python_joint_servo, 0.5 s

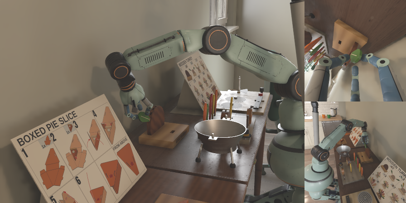R joints -36 46 52 -32 97 41, 505 237 150, -4 -57 -82, 100 -2 -3, 30, tips 0 -24 147, 19 11 147, -20 11 146. Torso joints 156. Base. Camera -39 1364 560, 39 -88 -28, -92 -39 -3
arm.servo_j([-0.633, 0.805, 0.910, -0.565, 1.689, 0.717])
arm.gripper.move(0.030)
arm.move_thumb(0.000, -0.024, 0.147)
arm.move_index(0.019, 0.011, 0.147)
arm.move_middle(-0.020, 0.011, 0.146)
torso.move(0.156)
base.move(0.000, 0.000, 0.000)

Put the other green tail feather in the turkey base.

arm.servo_j([-0.665, 0.596, 1.089, -0.553, 1.719, 0.717])
arm.gripper.move(0.044)
arm.move_thumb(0.000, -0.030, 0.146)
arm.move_index(0.025, 0.015, 0.147)
arm.move_middle(-0.026, 0.015, 0.146)
